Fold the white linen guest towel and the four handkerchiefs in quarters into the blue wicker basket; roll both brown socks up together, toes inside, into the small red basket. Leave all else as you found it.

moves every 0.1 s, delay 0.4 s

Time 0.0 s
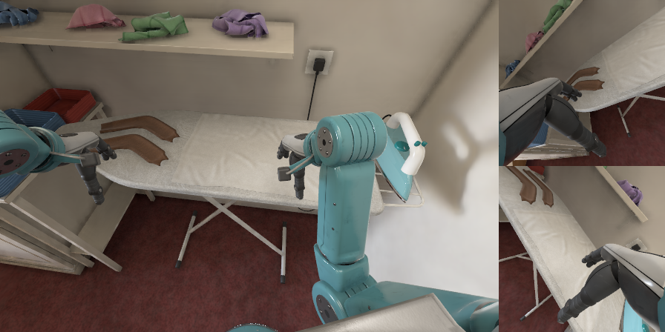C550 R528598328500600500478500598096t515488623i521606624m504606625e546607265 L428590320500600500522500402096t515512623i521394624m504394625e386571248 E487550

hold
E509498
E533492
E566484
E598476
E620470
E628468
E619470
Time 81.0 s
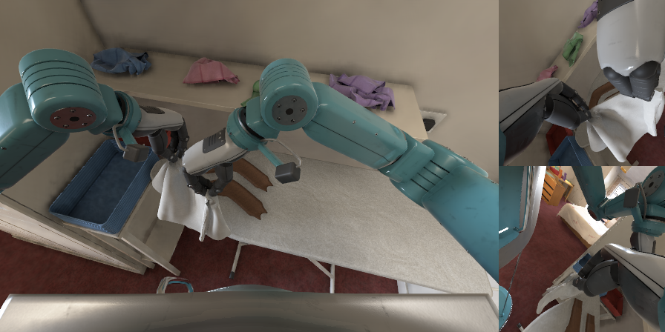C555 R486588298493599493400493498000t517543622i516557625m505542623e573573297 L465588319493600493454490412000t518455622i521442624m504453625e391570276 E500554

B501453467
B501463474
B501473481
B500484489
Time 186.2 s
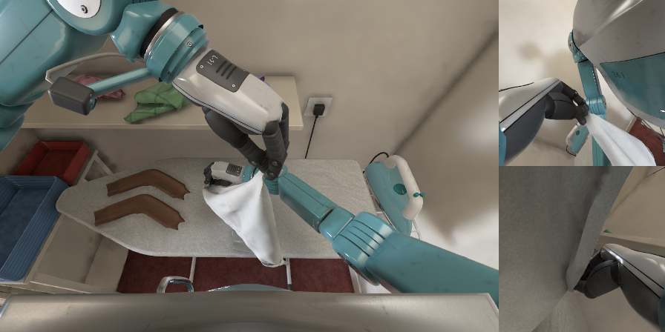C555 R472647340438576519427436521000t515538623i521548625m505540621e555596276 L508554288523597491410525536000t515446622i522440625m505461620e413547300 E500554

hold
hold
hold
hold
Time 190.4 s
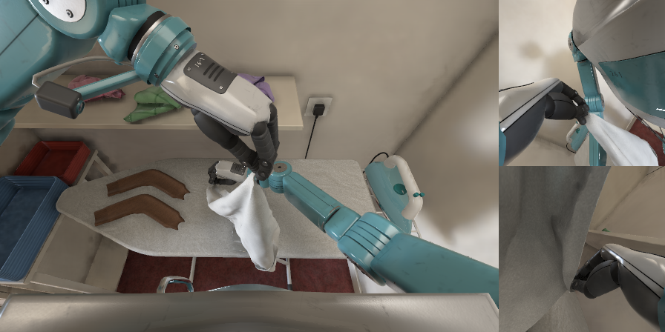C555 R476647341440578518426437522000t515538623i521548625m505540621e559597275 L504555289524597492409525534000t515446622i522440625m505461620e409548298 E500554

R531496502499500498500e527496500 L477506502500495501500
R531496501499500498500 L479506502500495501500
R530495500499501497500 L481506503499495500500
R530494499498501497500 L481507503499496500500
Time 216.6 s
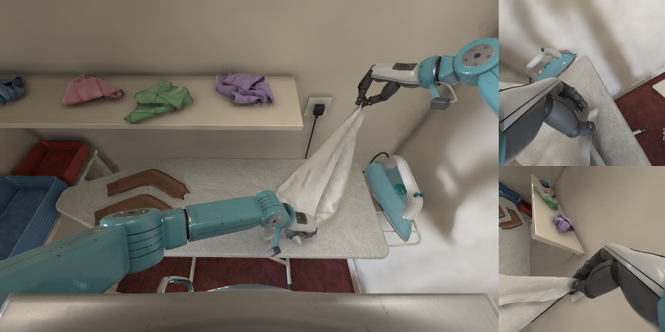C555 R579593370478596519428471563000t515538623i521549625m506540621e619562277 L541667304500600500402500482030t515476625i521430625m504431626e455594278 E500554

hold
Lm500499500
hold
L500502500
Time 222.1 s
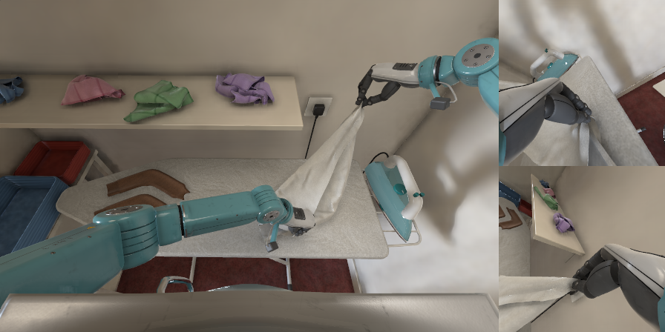C555 R579593370478596519428471563000t515538623i521549625m506540621e619562277 L539663306500600500402500482000t513459626i522451625m502449625e451593280 E500554

hold
hold
hold
R500499498 L498495501
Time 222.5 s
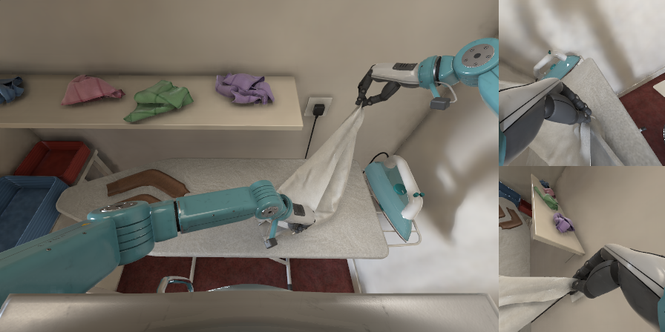C555 R579593370478596519428471563000t515538623i521549625m506540621e619562277 L539660307500600500402500482000t513459626i522451625m502449625e450592281 E500554

R499499494 L495489501
R499498490 L493483501501499499500
R499497487499499499500 L490479501501498498500
R499496485499498499500 L487474502500498498500
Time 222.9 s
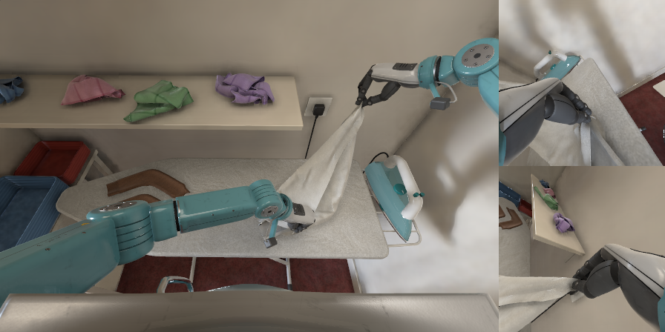C555 R579593370478596519428471563000t515538623i521549625m506540621e619562277 L539660307500600500402500482000t513459626i522451625m502449625e449592281 E500554

R498497483 L485471503500498499500
R498496482500499500500 L484470503500498499500
R499496482499498500500 L484470502500499498500
R499496482499498499500 L483471502500499498500
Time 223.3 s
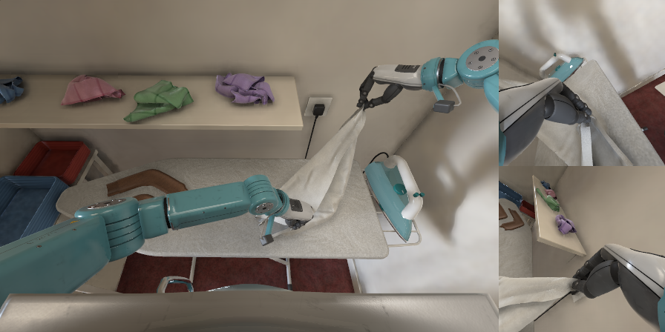C555 R579592366478596519428471563000t515538623i521549625m506540621e621561274 L536653307501600501402502481000t513459626i522451625m502449625e444592282 E500554

R498496482499498499500 L482472502500498499500
R499496482 L482472503500498499500
R499496482499498500500 L481473503500498498500e478488504
R499496482 L481474502500498498500
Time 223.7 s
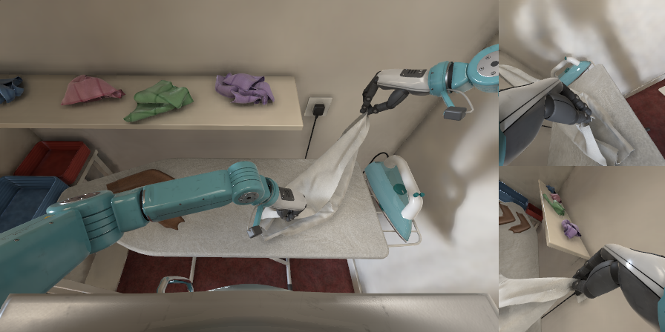C555 R578591358479596518426472562000t515538623i521549625m506540621e626560269 L529639309504600501403504478000t513459626i522451625m502449625e434589284 E500554

R499496483499498499500 L480474502500498499500
R499496483 L480475502500498499500
R499496482499498500500 L480476502500499498500
R499496482499498500500 L479476503501498498500
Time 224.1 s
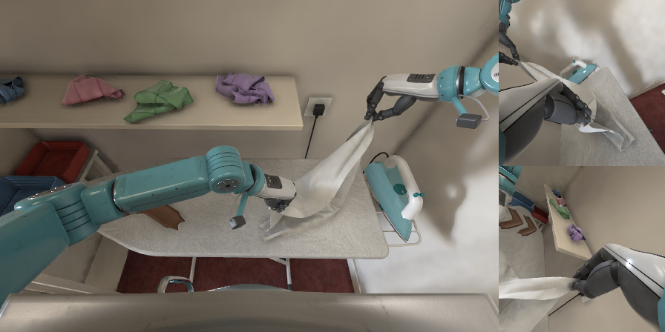C555 R577589351479596517425473560000t515538623i521549625m506540621e629558263 L522629310506600502403506476000t513459626i522451625m502449625e425585286 E500554

R499496483500498499500 L478477503501497499500
R500496483500498499500 L478477502500497499500m503510495
R500496483499498499500 L477478502500497499500
R500496483499498500500 L476478502500497498500
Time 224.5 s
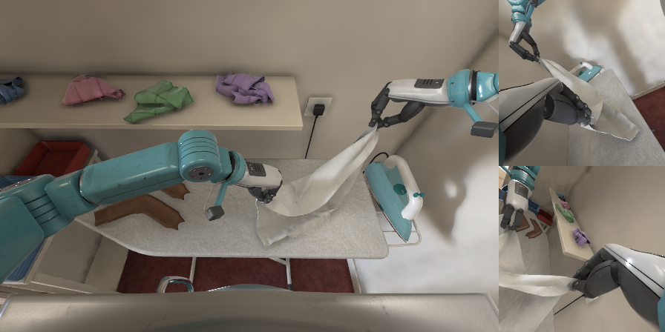C555 R577587342480597515423475559000t515538623i521549625m506540621e633555257 L512616310509600503404510473000t513459626i522451625m502449625e415580286 E500554

R499496483499498500500 L476478502500498498500
R499495483499498499500 L475479502500498499500
R499495482499497499500 L474480503501497499500
R499496482 L473480503501497499500
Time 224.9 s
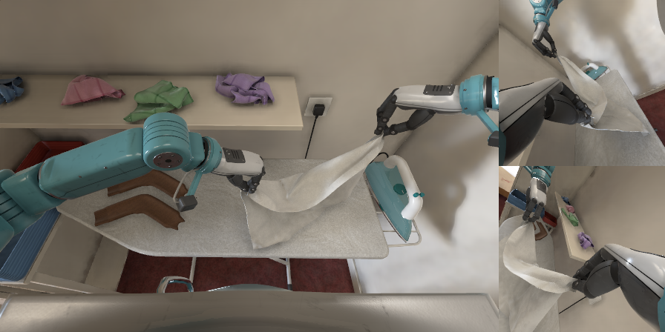C555 R577585335481597514421476556000t515538623i521549625m506540621e636550252 L503606312511599504406512468000t513459626i522451625m504448625e406575284 E500554

R500496483499498500500 L473480502500497499500
R500496483499498499500 L472481502500497498500
R500495483500498499500 L471481502500497498500
R499495483500498500500 L471482502500497499500
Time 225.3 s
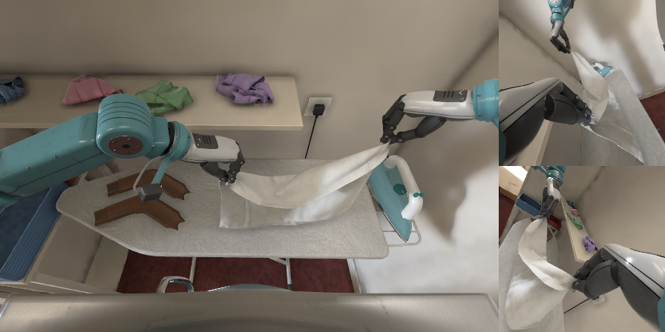C555 R576583327481597513419478554000t515538623i521549625m506540621e638545246 L492597313513599506408515465000t514459626i522451625m505448625e396569280 E500554

R499496484499498500500 L471483502500497499500
R500497485499498499500 L473485502501498499500
R500497487499498499500 L477487502501498499500
R500497490 L482490501500498499500
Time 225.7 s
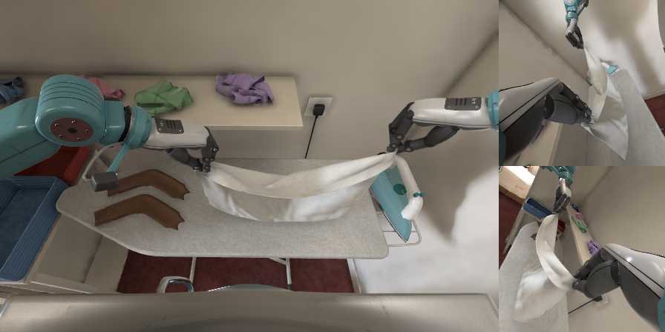C555 R576582320482598512417479552000t515538623i521549625m506540621e639537241 L479588314516598507410517461000t514459626i522451625m505448625e386561273 E500554

R500498494500499500500 L488494501
R500499497500499500500 L494497501
hold
hold
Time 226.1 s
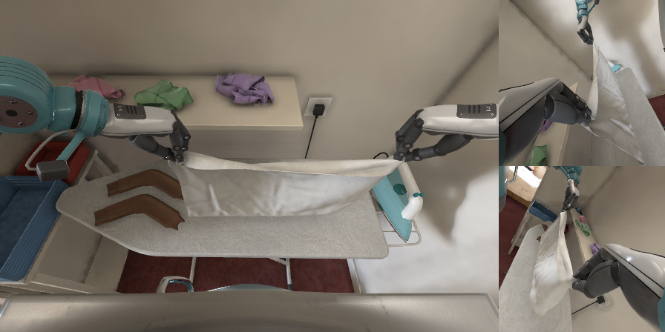C555 R576580313483598510416480550000t515538623i521549625m506540621e640530236 L468581314517598509411519458000t514459626i522451625m505448625e378554264 E500554

hold
hold
hold
hold
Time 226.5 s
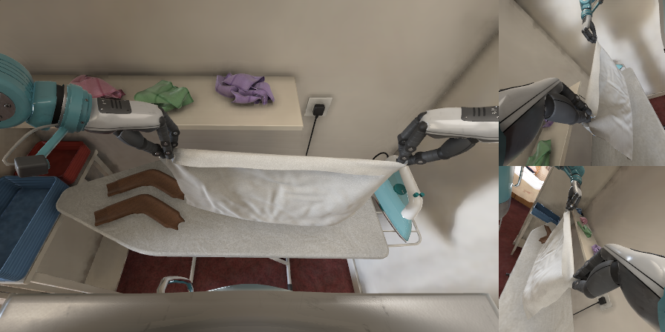C555 R576579311483598510415480549000t515538623i521549625m506540621e640528235 L465579315518598509412520457000t514459626i522451625m505448625e377552262 E500554

hold
hold
hold
hold
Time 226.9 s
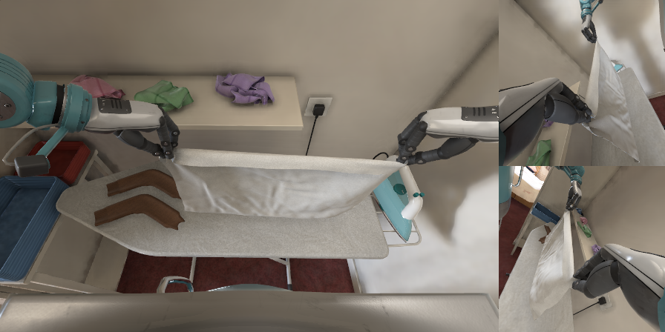C555 R576579311483598510415480549000t515538623i521549625m506540621e640528235 L465579315518598509412520457000t514459626i522451625m505448625e377552262 E500554

hold
hold
hold
hold
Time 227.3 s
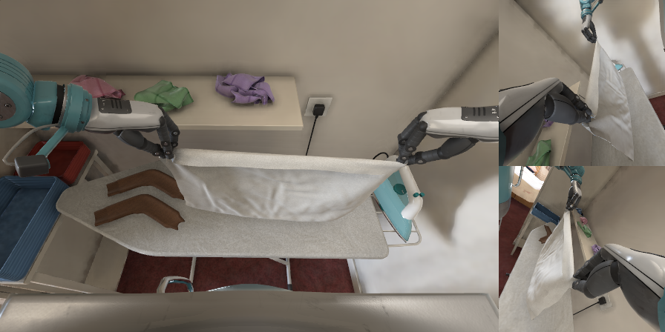C555 R576579311483598510415480549000t515538623i521549625m506540621e640528235 L465579315518598509412520457000t514459626i522451625m505448625e377552262 E500554

hold
hold
hold
hold
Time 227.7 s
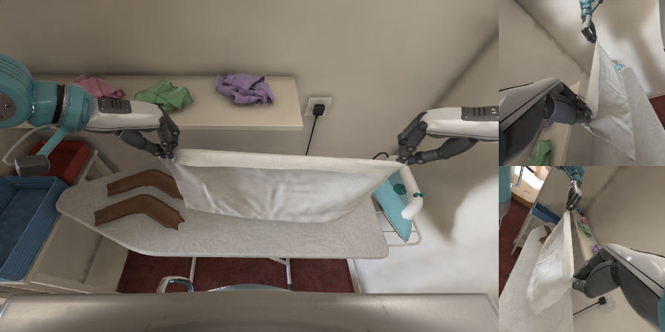C555 R576579311483598510415480549000t515538623i521549625m506540621e640528235 L465579315518598509412520457000t514459626i522451625m505448625e377552262 E500554

hold
hold
hold
hold
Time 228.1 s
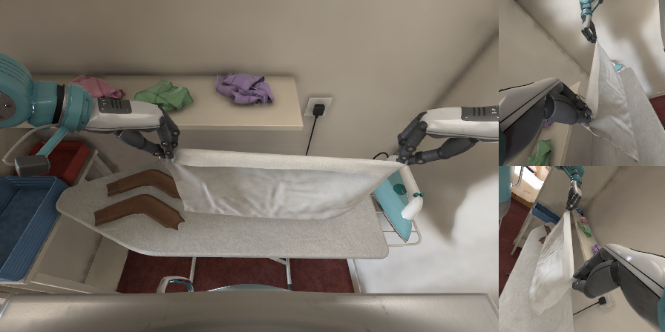C555 R576579311483598510415480549000t515538623i521549625m506540621e640528235 L465579315518598509412520457000t514459626i522451625m505448625e377552262 E500554

hold
hold
hold
hold
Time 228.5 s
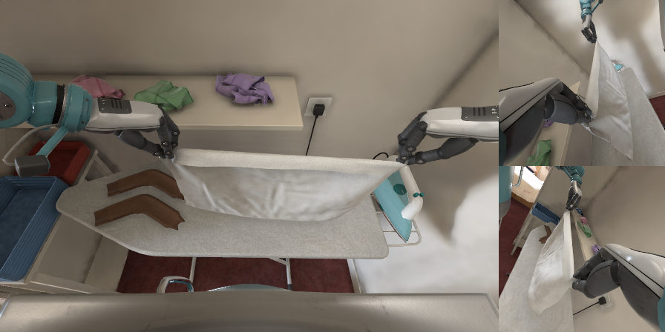C555 R576579311483598510415480549000t515538623i521549625m506540621e640528235 L465579315518598509412520457000t514459626i522451625m505448625e377552262 E500554

hold
hold
hold
hold
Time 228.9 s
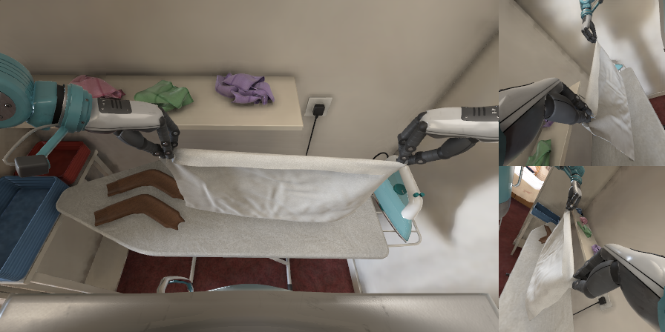C555 R576579311483598510415480549000t515538623i521549625m506540621e640528235 L465579315518598509412520457000t514459626i522451625m505448625e377552262 E500554

hold
hold
hold
hold
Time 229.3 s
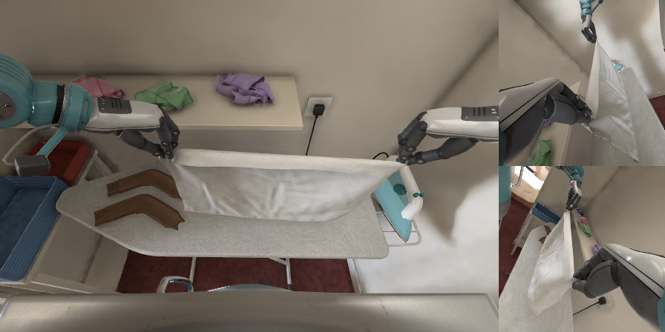C555 R576579311483598510415480549000t515538623i521549625m506540621e640528235 L465579315518598509412520457000t514459626i522451625m505448625e377552262 E500554

hold
hold
hold
hold
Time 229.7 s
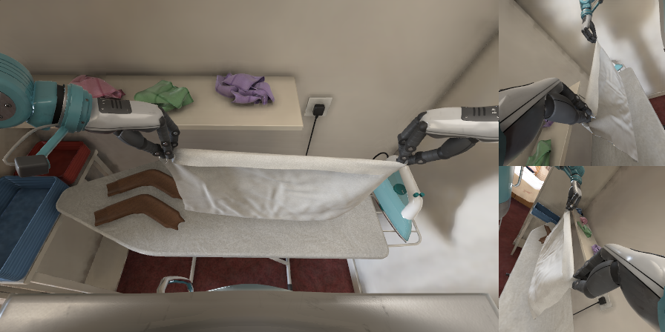C555 R576579311483598510415480549000t515538623i521549625m506540621e640528235 L465579315518598509412520457000t514459626i522451625m505448625e377552262 E500554

hold
hold
hold
hold
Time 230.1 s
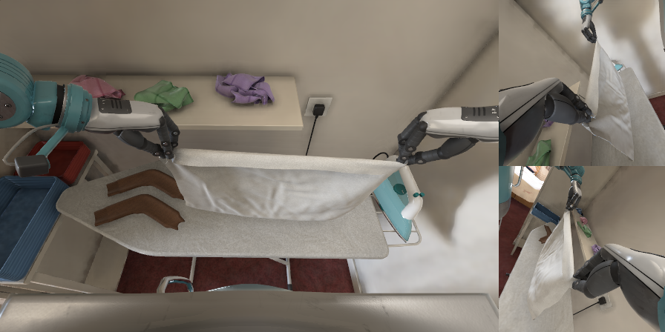C555 R576579311483598510415480549000t515538623i521549625m506540621e640528235 L465579315518598509412520457000t514459626i522451625m505448625e377552262 E500554

hold
hold
hold
hold
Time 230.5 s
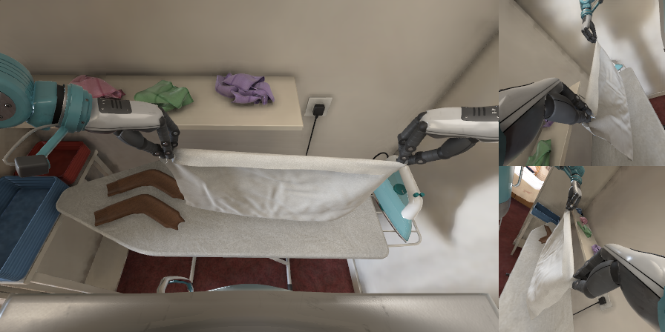C555 R576579311483598510415480549000t515538623i521549625m506540621e640528235 L465579315518598509412520457000t514459626i522451625m505448625e377552262 E500554

hold
hold
hold
hold
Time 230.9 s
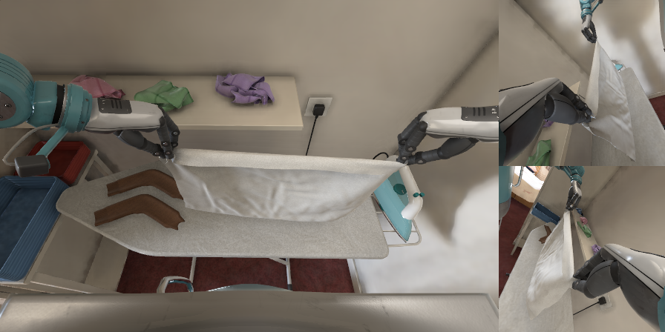C555 R576579311483598510415480549000t515538623i521549625m506540621e640528235 L465579315518598509412520457000t514459626i522451625m505448625e377552262 E500554

hold
R500501496500498501500 L499501496500501499500
R500502492500496502500 L499502492501503498500
R500503487501494503500 L499504487501505497500
R499505483502492504500 L500505483501508496500
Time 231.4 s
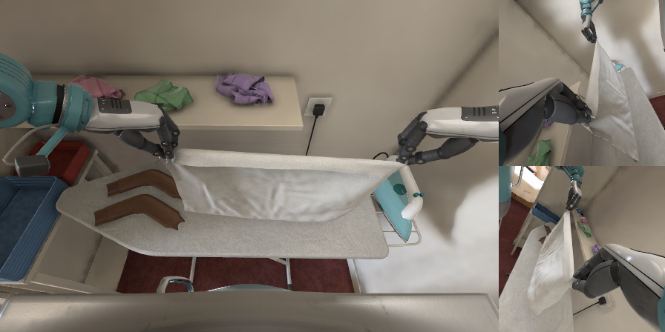C555 R576579311483598510415480549000t515538623i521549625m506540621e640528235 L465579315518598509412520457000t514459626i522451625m505448625e377552262 E500554

R499509480502490504500 L500508480501510495500
R500512479502489505500 L500511478501511495500
R500513478501489505500 L499514478501511495500
R500515478501489505500 L499515478501511494500
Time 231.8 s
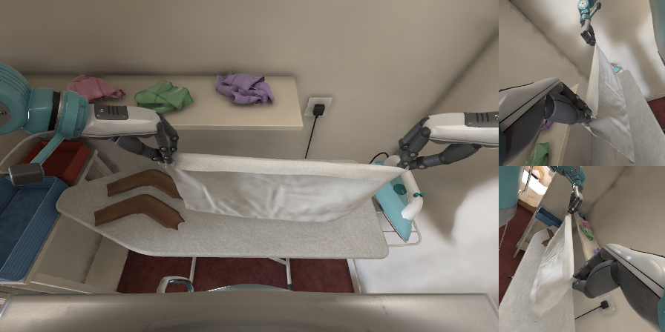C555 R576580308479597510413477544000t515538623i521549625m506540621e639526233 L465580311521597509411522461000t514459626i522451625m505448625e375552259 E500554

R500516479502489506500 L499516479501511494500
R500517480502489505500 L499517480502510495500
R500519480501493503500 L499519481501506497500
R499522480 L499522481
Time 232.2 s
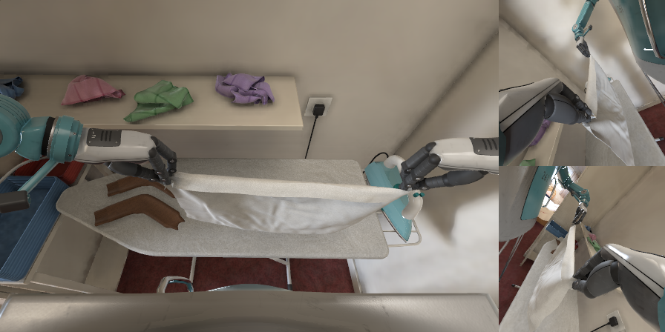C555 R575584300472596509410471532000t515538623i521549625m506540621e639524229 L465584303528596507408529474000t514459626i522451625m505448625e372550251 E500554

R499524481 L499524481500501500500
R500526482 L499526481
R500526484 L500526484
R500524486 L500524486
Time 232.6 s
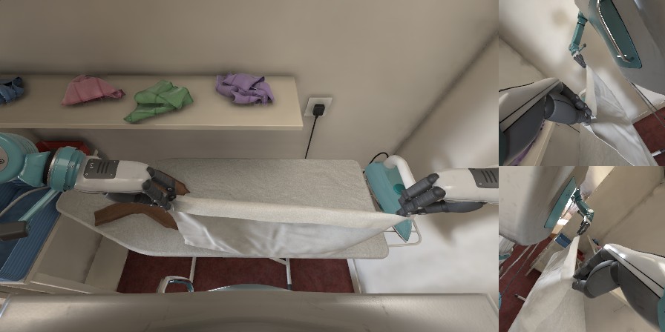C555 R575591291464593507409463517000t515538623i521549625m506540621e639525228 L465591294536593505408537488000t514458626i522451625m505448625e371548245 E500554

R500519490 L499519490
R500513493 L499513493
R500507496 L500507496
hold
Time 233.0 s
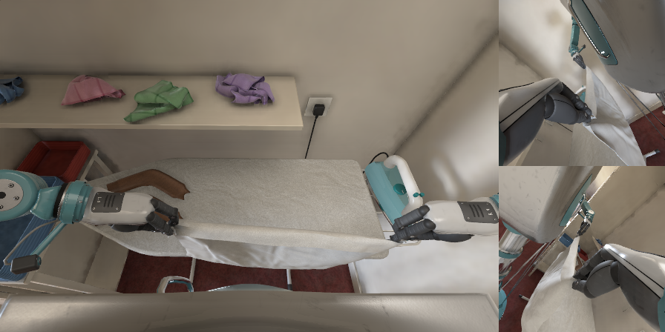C555 R574603282463593506409463516000t515538623i521549625m506540621e639525228 L464603285537593504408537489000t514458626i522451625m505448625e370548242 E500554

hold
hold
hold
R500502500 L500502501
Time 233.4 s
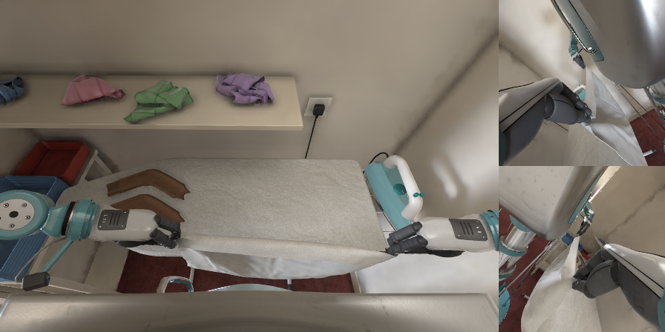C555 R574610279463593506409463516000t515538623i521549625m506540621e639527228 L464610282537593504408537489000t514458626i522451625m505448625e370549241 E500554

R500509500e500511499 L500509501e500510500
R500518501e500520499 L500518500e500520499
R500524501e500525500 L500524499e500526498
R500526500e500525501 L500526500e501528498
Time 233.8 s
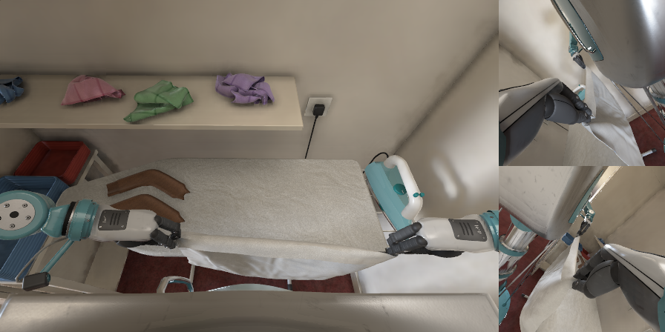C555 R574610279463593506409463516000t515538623i521549625m506540621e639527228 L464610282537593504408537489000t514458626i522451625m505448625e370549241 E500554

R500524500e500523501 L500524500e501526499
R500522500e500521500 L500522500e500523499
R500517500e500518498 L500517500e499520499
R500509500e499512496 L500509500e499513499
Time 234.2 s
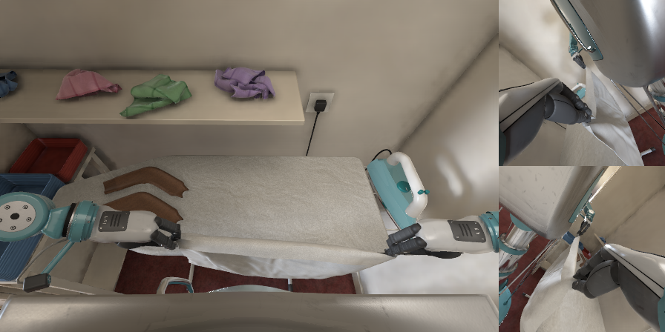C555 R574610278463593506409463516000t515538623i521549625m506540621e639528228 L464610281537593504408537489000t514458626i522451625m505448625e370550240 E500554

Le500506499
hold
hold
hold
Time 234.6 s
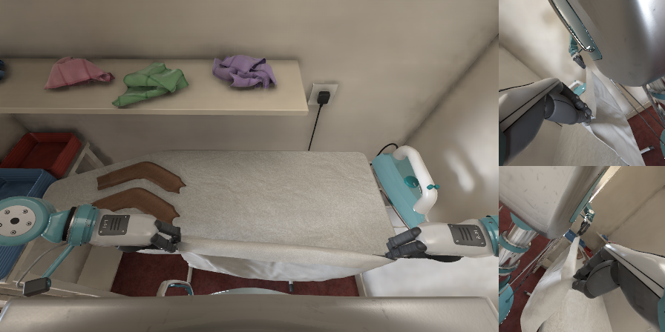C555 R574611277463593506409463516000t515538623i521549625m506540621e639528227 L464610280537593504408537489000t514458626i522451625m505448625e370551238 E500554

hold
hold
hold
hold
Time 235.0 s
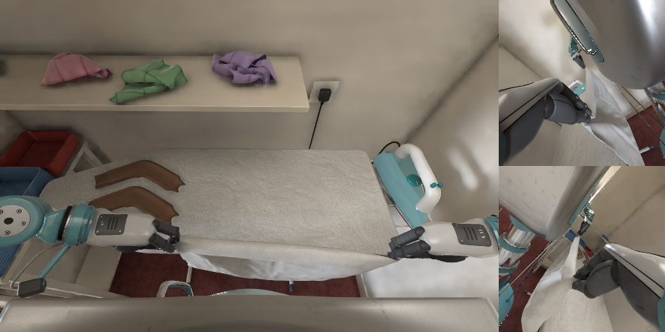C555 R574609277463593506409463516000t515538623i521549625m506540621e639527226 L464609280537593504408537490000t514458626i522451625m505448625e370551238 E500554

R500502502 L500502503500499500500
R500505505500501499500 L500505506500498500500
R500508509500503498500 L501508509500497501500
R501510513500504498500 L501510512500496502500
R500511515499505498500 L501511515499495502500
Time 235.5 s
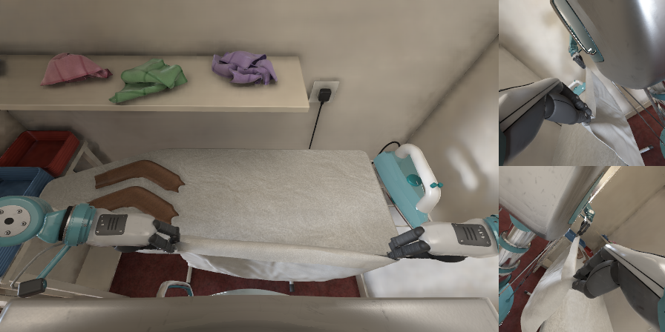C555 R574609277463593506409463516000t515538623i521549625m506540621e639527226 L464609280537593504408537489000t514458626i522451625m505448625e370551238 E500554

R500512517499506498500 L500512518499495503500
R500512518500506497500 L500512518500495503500
R501512519500505497500 L501512519500494503500
R501511519499505497500 L501511519500494503500
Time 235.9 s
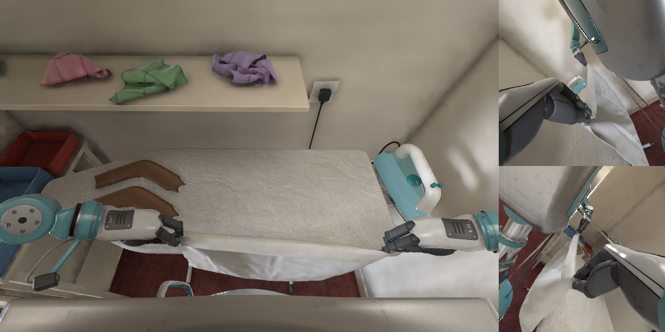C555 R575613281466594507409465520000t515538623i521549625m506540621e640530228 L465613285535594506408535484000t514458626i522451625m505448625e371555238 E500554

R500510519499506497500 L501510519500494502500
R500509519500506498500 L501509519499494502500
R500508520500506498500 L501508520499494503500
R501508520499506498500 L501507520500495502500
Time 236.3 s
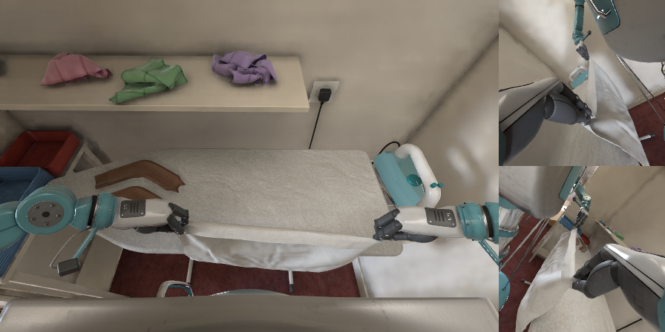C555 R575618289470595509409469528000t515538623i521549625m506540621e640535233 L465618293530595507408531477000t514458626i522451625m505448625e374563241 E500554

R501507520499505498500 L500507520500495501500
R500507521500505499500 L500507521500494501500
R500507521500506499500 L501507521500494502500
R500506520500506499500 L501507521500494502500
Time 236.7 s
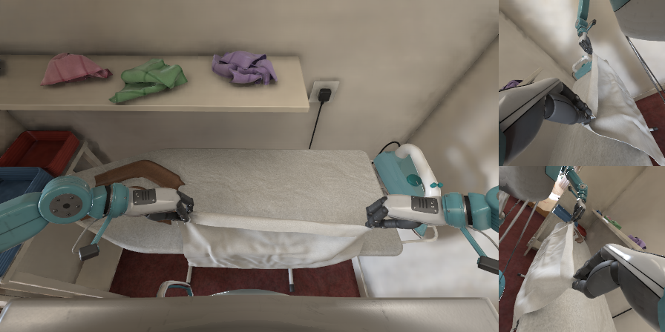C555 R575622298474596510411472536000t515538623i521549625m506540621e640540238 L465622301526596509409528468000t514458626i522451625m505448625e378570244 E500554

R501506521500505498500 L501506521500494501500
R501506522500505498500 L501505521499495501500
R500505522499506499500 L500505522499495501500
R500504521499506499500 L500505522500494501500
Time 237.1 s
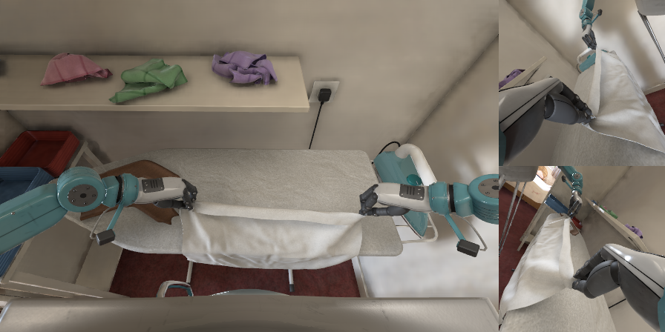C555 R575625306476597511414474543000t515538623i521549625m506540621e639545242 L465625309524597510411526462000t513458625i522451625m505447626e382575247 E500554

R501504521500505499500 L501504521500494501500
R501503520500505499500 L501503520500495501500
R500502518500505499500 L501502518500496501500
R500501513500503499500 L501501514500497501500
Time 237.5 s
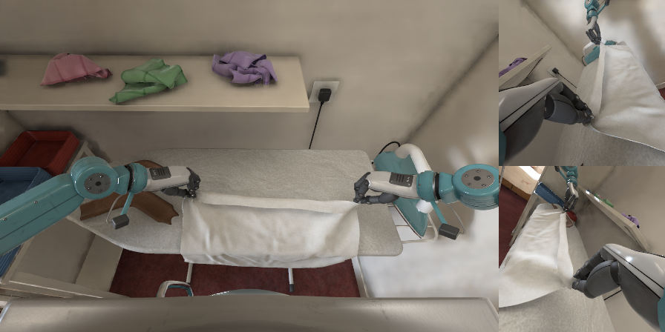C555 R576628316480597512417476551000t515538623i521549625m506540621e637549247 L465628320522597511415524454000t513458625i522451625m505447626e386579252 E500554

R501501509500502499500 L500501509500497501500
hold
R500500501
hold
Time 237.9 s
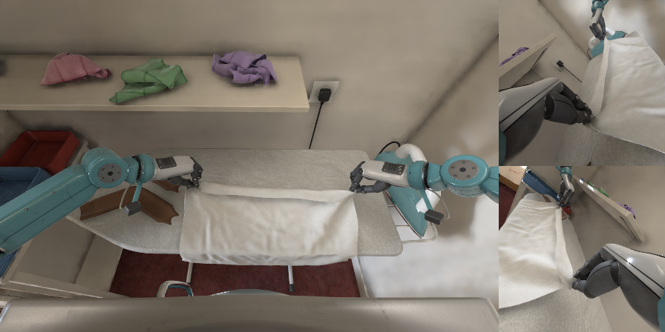C555 R576629325482597513421477557000t515538623i521549625m506540621e635552252 L466629328519597512418523448000t513458625i522451625m505447626e390582256 E500554

hold
hold
hold
hold
